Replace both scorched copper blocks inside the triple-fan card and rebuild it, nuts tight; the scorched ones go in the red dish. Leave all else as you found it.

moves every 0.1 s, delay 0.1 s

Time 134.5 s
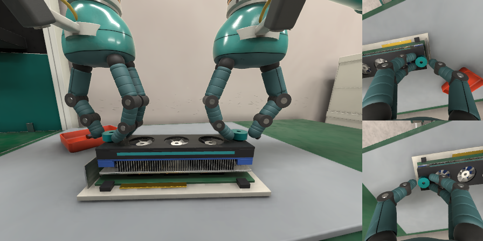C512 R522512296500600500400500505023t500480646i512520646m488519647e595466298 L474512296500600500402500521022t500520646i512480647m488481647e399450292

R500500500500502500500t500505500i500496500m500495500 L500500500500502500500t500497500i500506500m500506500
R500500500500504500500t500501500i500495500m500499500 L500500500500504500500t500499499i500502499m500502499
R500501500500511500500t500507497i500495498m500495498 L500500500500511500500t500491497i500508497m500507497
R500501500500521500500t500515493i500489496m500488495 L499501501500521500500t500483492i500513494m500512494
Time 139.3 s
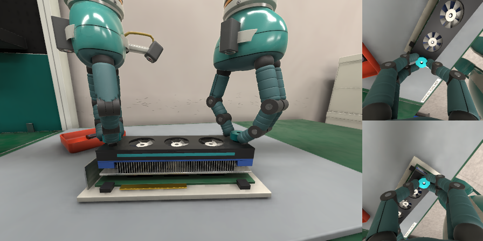C512 R521513297501600500562499422013t500485645i512514646m488515646e596455297 L474513295499600500548500413012t500515645i512485646m488487646e400463294

R500499499500508501500 L501499500500507499500
R500500500500500500500 L500500500500500500500
hold
hold
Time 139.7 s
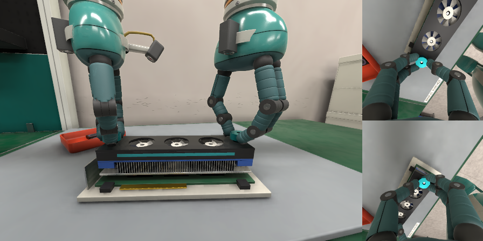C512 R521513297500600500560500420013t500485645i512514646m488515646e596455297 L474513295499600500545500411012t500515645i512485646m488487646e400463294

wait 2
L500499500500501500500
Rm500476488 L501499500500502500500
L501499500500505499500
L501499500500509499500
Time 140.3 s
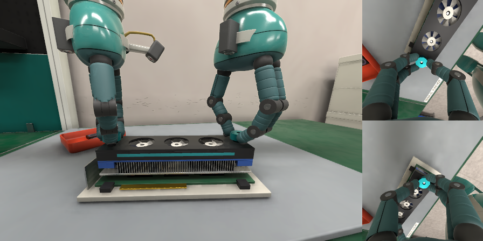C512 R521513297500600500560499420013t500485645i512514646m488515646e596455297 L474513295499600500543500410012t500515645i512485646m488487646e401463294

L500499500500514500500
L501499500500519500500
L501499500500521500500
L501499500500520500500
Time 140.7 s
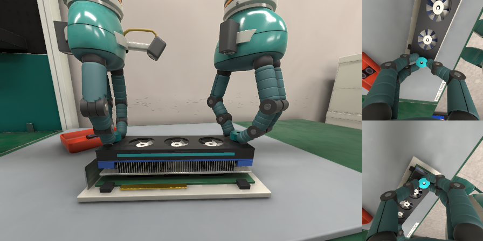C512 R521513297500600500560500420013t500486645i512514646m488515646e596455297 L474513295500600500522500403012t500515645i512485646m488487646e400464294

L501499500500516500500
L501499500500511499500
L501499500500508499500
L501499500500507500500
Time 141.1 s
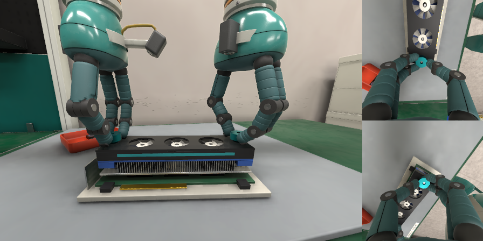C512 R521513297500600500560500420013t500486645i512514646m488515646e596455297 L474513295500600500502500400012t500515645i512485646m488487646e400465294

L501499500500507500500
L501499500500508500500i500525488
L501499500500508500500
L501499500500507500500
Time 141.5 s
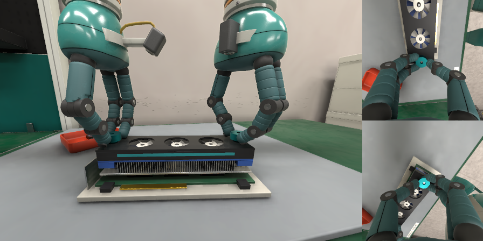C512 R521513297500600500560500420013t500485645i512514646m488515646e596455297 L474513295500600500492500400012t500515645i512485646m488487646e400465294

L501499500500507500500
L501499500500508500500
L501499500500508500500
L501499500500508500500
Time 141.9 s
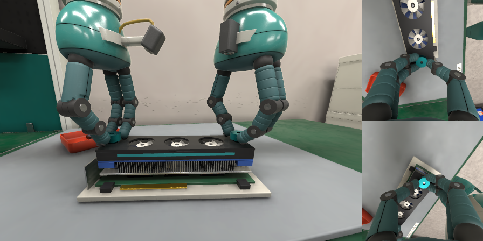C512 R521513297500600500560500420013t500485645i512514646m488515646e596455297 L474513295500600500482500402012t500515645i512485646m488487646e400466294

L501499499500507500500
L501499499500507500500
L501499500500508500500
L501499500500508500500e499497500
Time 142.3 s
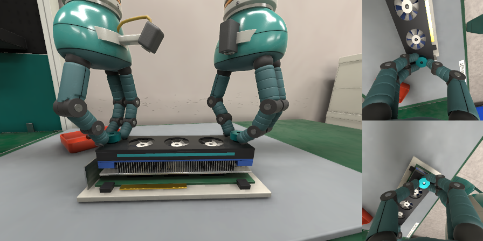C512 R521513297500600500560499420013t500486645i512514646m488515646e596455297 L474513295500600500472500404012t500515645i512485646m488487646e400466294

L501499499500508500500
L501499499500508500500
L501499499500508499500
L501499499500508499500
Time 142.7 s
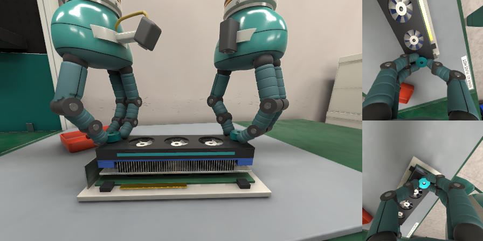C512 R521513297500600500560499420013t500486645i512514646m488515646e596455297 L474513295500600500462500407012t500515645i512485646m488487646e400465294

L501499499500508500500
L501499499500507500500
L501499499499507500500
R500500500500500500500 L500500500500499500500
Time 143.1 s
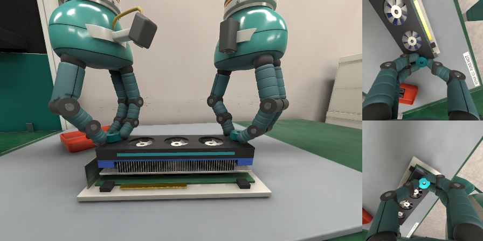C512 R521513297500600500560500420013t500486645i512514646m488515646e596455297 L474513296500600500453500412012t500515645i512485646m488487646e400466294

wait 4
Rt500519491i500486494m500483493 L500500500500500500500t500481491i500517493m500514494
Rt500505498i500496499m500496499 Lt500495498i500504499m500503499
Rt500499500i500501500m500501500 Lt500501500i500499500m500499500
Rt500498500i500502500m500502500 Lt500502500i500498500m500498500
R500500500t500497500i500503500m500503500 Lt500503500i500497500m500497500
